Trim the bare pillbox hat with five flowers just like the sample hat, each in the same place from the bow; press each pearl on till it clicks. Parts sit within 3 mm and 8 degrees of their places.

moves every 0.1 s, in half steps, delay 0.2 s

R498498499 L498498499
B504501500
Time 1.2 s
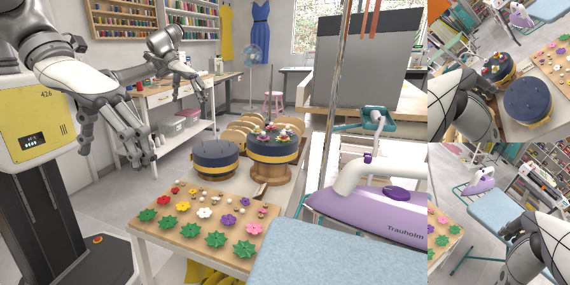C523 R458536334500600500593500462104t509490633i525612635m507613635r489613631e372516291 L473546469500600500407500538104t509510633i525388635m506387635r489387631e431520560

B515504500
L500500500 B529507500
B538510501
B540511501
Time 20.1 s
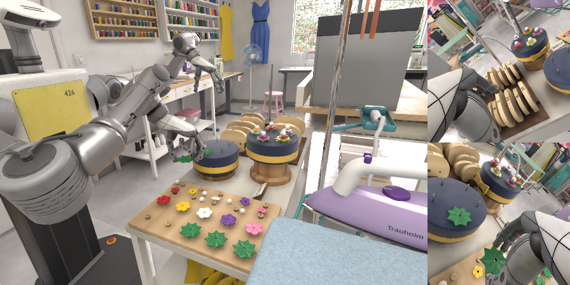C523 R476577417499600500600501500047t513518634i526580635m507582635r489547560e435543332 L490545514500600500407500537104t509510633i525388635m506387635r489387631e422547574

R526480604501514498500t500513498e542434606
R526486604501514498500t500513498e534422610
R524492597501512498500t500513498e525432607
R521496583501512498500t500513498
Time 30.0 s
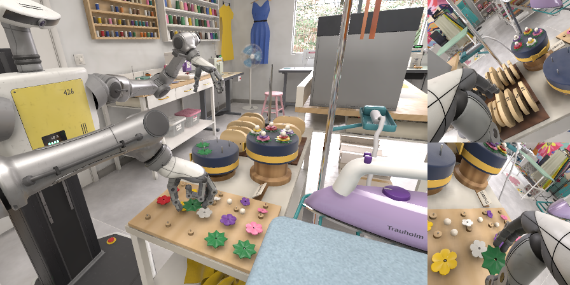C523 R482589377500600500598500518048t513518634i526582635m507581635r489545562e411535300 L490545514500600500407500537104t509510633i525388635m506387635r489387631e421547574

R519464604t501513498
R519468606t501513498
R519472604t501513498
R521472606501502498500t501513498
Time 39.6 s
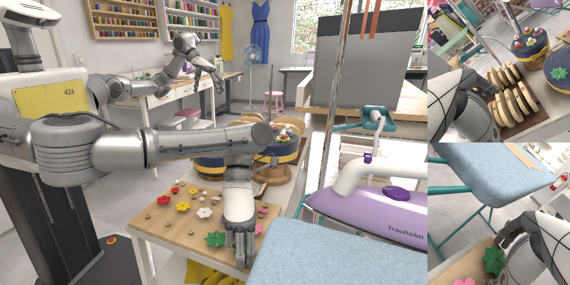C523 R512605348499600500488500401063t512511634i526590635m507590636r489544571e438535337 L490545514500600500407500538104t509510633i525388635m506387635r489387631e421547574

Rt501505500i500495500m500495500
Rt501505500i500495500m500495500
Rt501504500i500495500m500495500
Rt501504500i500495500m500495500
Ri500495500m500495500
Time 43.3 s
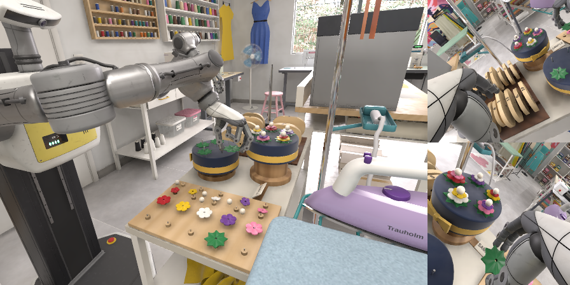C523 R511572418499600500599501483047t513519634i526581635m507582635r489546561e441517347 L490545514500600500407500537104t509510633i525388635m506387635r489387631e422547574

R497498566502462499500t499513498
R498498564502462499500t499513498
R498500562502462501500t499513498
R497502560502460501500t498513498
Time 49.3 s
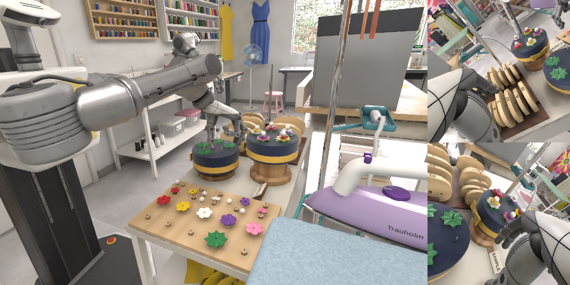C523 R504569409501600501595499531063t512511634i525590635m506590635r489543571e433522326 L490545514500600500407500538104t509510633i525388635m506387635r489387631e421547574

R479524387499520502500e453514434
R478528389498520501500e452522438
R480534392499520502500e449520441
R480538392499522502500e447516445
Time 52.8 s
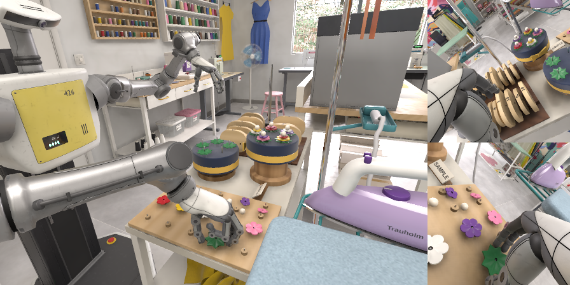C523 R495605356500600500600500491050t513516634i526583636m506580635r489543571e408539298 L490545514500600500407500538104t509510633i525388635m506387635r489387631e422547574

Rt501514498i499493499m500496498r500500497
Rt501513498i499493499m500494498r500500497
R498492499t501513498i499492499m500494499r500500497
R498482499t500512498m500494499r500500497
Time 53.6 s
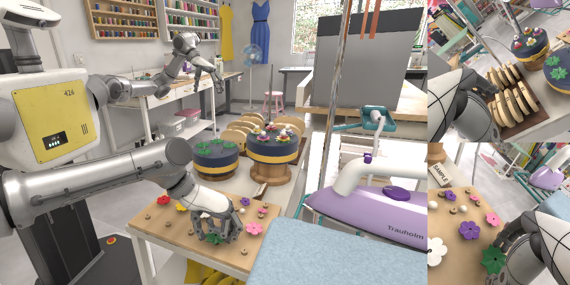C523 R495601356500600500600500491046t513518634i525581635m507580635r489543565e409536298 L490545514500600500407500537104t509510633i525388635m506387635r489387631e422547574

R507450583500488500500t500513498i500493499r500501497
R509452598502488501500t500513498
R509456605502488501500t500513498r500501499
R510460607500488500500t500513498r500502499
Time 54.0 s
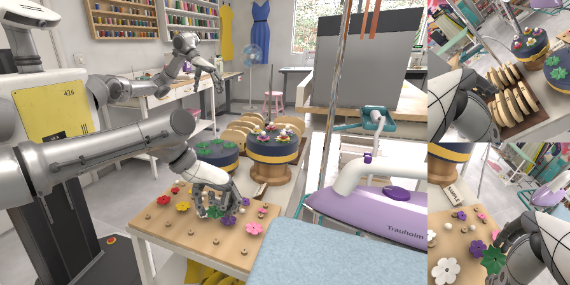C523 R497590370500600500600500499046t513518634i526581635m507580635r489545561e417531305 L490545514500600500407500537104t509510633i525388635m506387635r489387631e422547574

R510464607500486500500t500513498
R510468609500488500500t500513498
R510470609501488498500t500513498e553496574
R509472611501488498500t500513498
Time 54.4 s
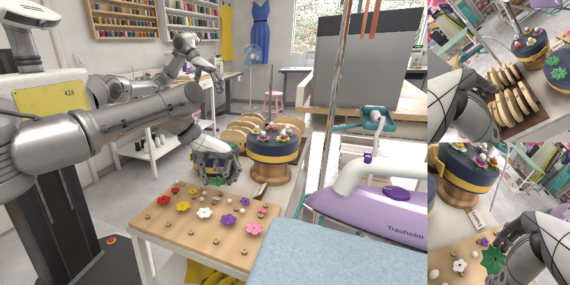C523 R499583392499600500600501508046t513518634i526581635m507580635r489547560e428527318 L490545514500600500407500537104t509510633i525388635m506387635r489387631e422547574

R509474611501488498500t500513498
R509478611501486498500t500513498
R509482605501486498500t500513498
R507486590502488499500t500513498
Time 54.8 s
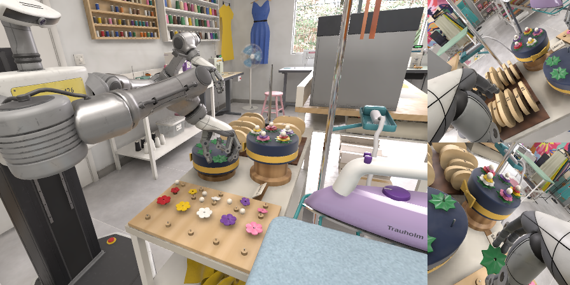C523 R501578415499600500599501516046t513518634i526581635m507580635r489547560e437525335 L490545514500600500407500537104t509510633i525388635m506387635r489387631e421547574

R504492570502490499500t500513498
R502498549502490499500t500513498
R500504529500492500500t500513498
R499508512t500513498
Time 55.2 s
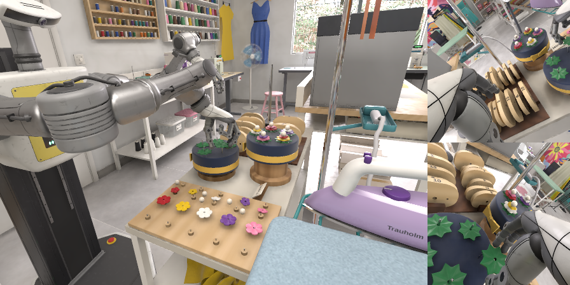C523 R503576433499600500597501525046t513518634i526581635m507580635r489547560e442524347 L490545515500600500407500537104t509510633i525388635m506387635r489387631e421547574

R498506501t500513498
Rt500513498
Rt500513498m500495499
R498498499501500498500t500513498
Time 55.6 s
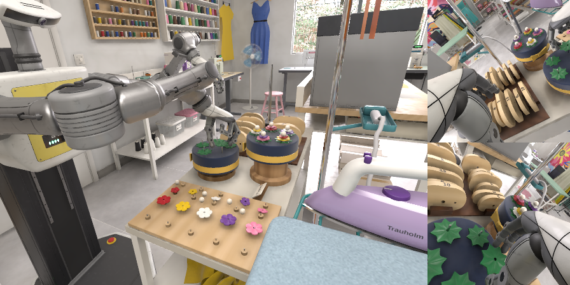C523 R503577435499600500596501527046t513518634i526581635m507580635r489547560e442525348 L490545514500600500407500538104t509510633i525388635m506387635r489387631e421547574

Rt500513498
Rt500513498
R499498498500498500500t500513498
R500502494500492500500t500513498
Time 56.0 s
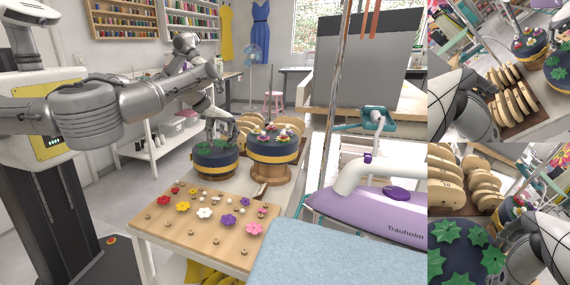C523 R503577436500600500596500527046t513518634i526581635m507580635r489547560e442525348 L490545514500600500407500537104t509510633i525388635m506387635r489387631e421547574

R502504494500490500500t500513498
R499508496t500513498
R498508499t500513498
R496510501t500513498
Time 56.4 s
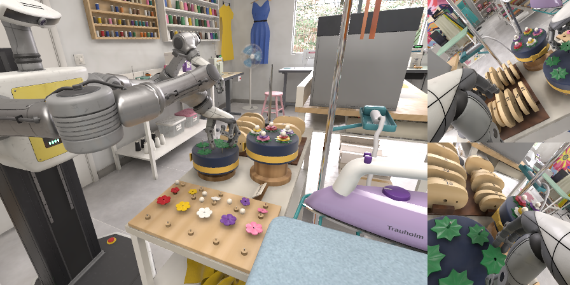C523 R503578435500600500595500532046t513518634i526581635m507580635r489547560e442526347 L490545514500600500407500537104t509510633i525388635m506387635r489387631e421547574

R498508499t500513498
R496510499t500513498
R496510499t500513498
R496510499t500513498
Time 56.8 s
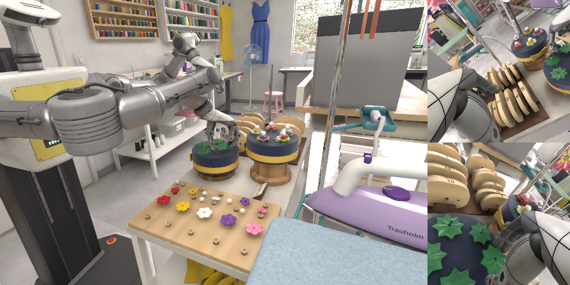C523 R503581435500600500595500532046t513518634i526581635m507580635r489547560e442527347 L490545514500600500407500537104t509510633i525388635m506387635r489387631e421547574

R498508499t500513498
R498508499t500513498
R498506499t500513498
Rt500513498
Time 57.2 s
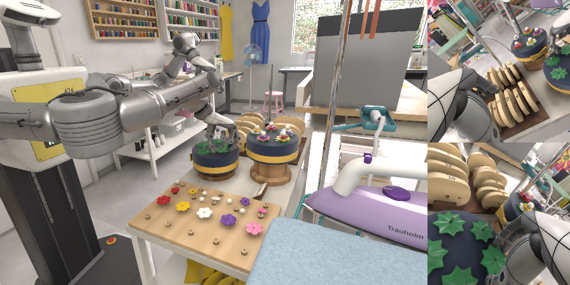C523 R503583435500600500595500532046t513518634i526581635m507580635r489547560e442529348 L490545514500600500407500537104t509510633i525388635m506387635r489387631e421547574

Rt500513498
Rt500513498
Rt500513498
Rt500507499i499496499m500498499
Rt500501500i500499500m500499500
Rt500499500i500501500m500501500
hold
Rt500499500i500501500m500501500
Ri500501500m500501500
Rt499496500i500505500m500505500
Rt499495500i500507500m500508500r500498505
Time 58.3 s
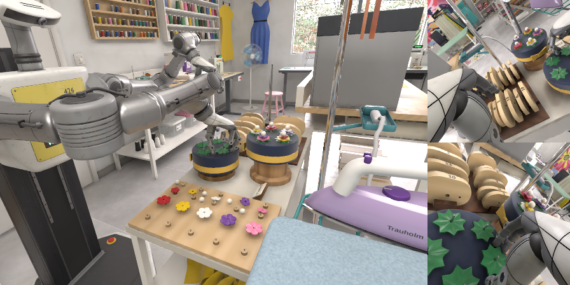C523 R503584435500600500595500532050t513516634i526583635m507581635r489547560e442529348 L490545514500600500407500537104t509510633i525388635m506387635r489387631e421547574

Rt499496500
Rt500499500i499503500r500499506
Rr500499506
Rr500499505
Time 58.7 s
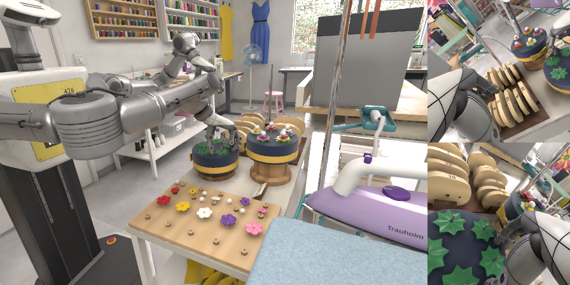C523 R503584435500600500595500532061t512512634i526589635m507589635r489545564e442529348 L490545514500600500407500538104t509510633i525388635m506387635r489387631e421547574

R496492499r500498504
R496484499r500499502
R492470493e499494496
R481458486500502500500
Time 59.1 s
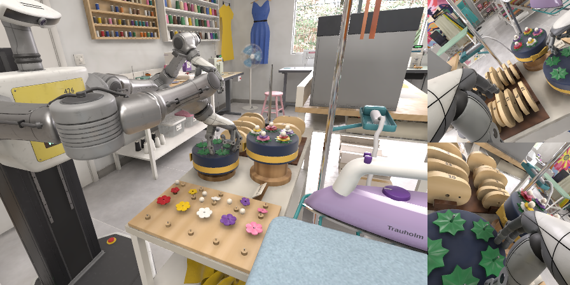C523 R503583435500600500595500532061t512512634i525590635m507589635r489543571e442528347 L490545514500600500407500537104t509510633i525388635m506387635r489387631e421547574

R465456471500506500500
R442464456500508500500
R426480441500510500500
R415496433499510502500
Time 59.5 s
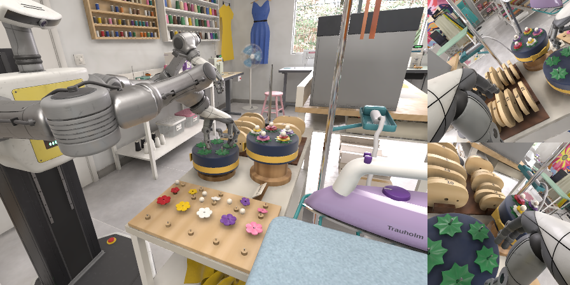C523 R497575430500600500596500529061t512512634i525590635m507589635r489543571e440524341 L490545515500600500407500538104t509510633i525388635m506387635r489387631e422547574

R412508430499510502500
R410518432499508502500e462510430
R412528432499508502500
R413536433499508504500
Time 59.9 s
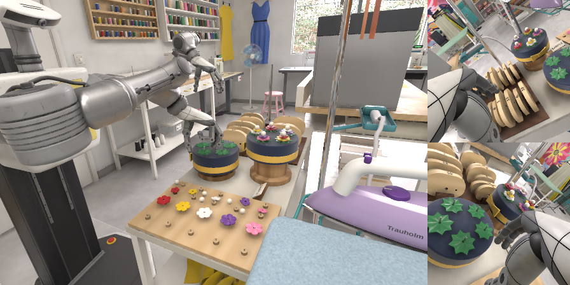C523 R482575418501600501597499523061t512512634i525590635m507589635r489543571e432523325 L490545514500600500407500538104t509510633i525388635m506387635r489387631e421547574

R417544436499508504500
R422554439499508502500
R432562449499508502500
R447566459499508502500
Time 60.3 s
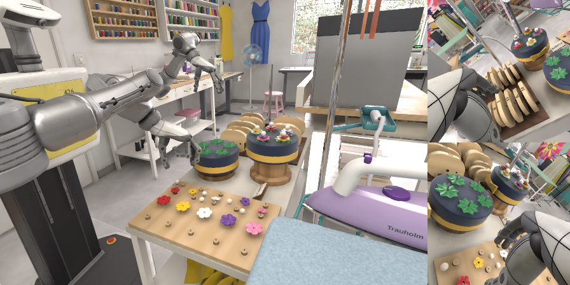C523 R466583404501600501598499517061t512512634i525590635m507589635r489543571e423527312 L490545514500600500407500538104t509510633i525388635m506387635r489387631e421547574

R466558475498506501500
R481548486498504501500
R491532495
R495520496
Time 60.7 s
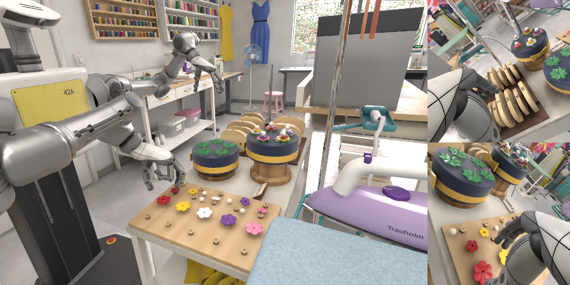C523 R457595397500600500599500512061t512512634i525590635m507589635r489543571e419534307 L490545514500600500407500538104t509510633i525388635m506387635r489387631e421547574

hold
R498502499
hold
hold
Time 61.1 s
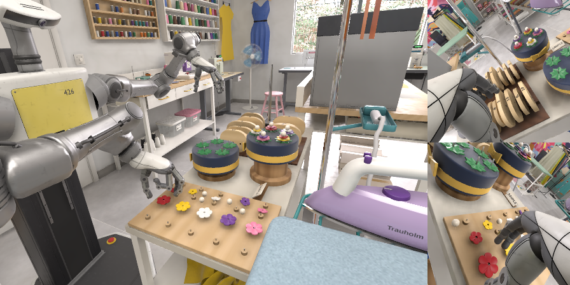C523 R456599396500600500599500512061t512512634i525590635m507589635r489543571e419536307 L490545514500600500407500538104t509510633i525388635m506387635r489387631e421547574

hold
R496508499t501503500i500497500m500497500
R494518500t501505500i500495500m500495500
R494524500
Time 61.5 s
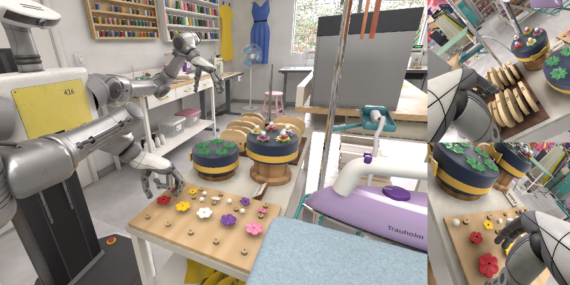C523 R456600397500600500599500512060t512513634i525589635m507589635r489543571e419537307 L490545514500600500407500538104t509510633i525388635m506387635r489387631e421547574

R496522499t500501500i500499500m500499500
R498516499t500505500i500497500m500498500r500500499
R498510499t500501500i500499500m500499500r500500501
Rt500502500i500498500r500500501
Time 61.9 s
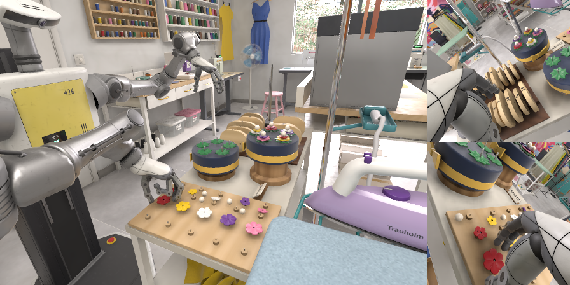C523 R456604397500600500599500512052t513517634i525585635m507585635r489543571e419540308 L490545514500600500407500538104t509510633i525388635m506387635r489387631e421547574

R498500499t500499500r500500501
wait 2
Rt501503500i500497500m500497500
Rt501505500i500495500m500495500
Rt501505500i500495500
Rt501505500i500495500m500495500
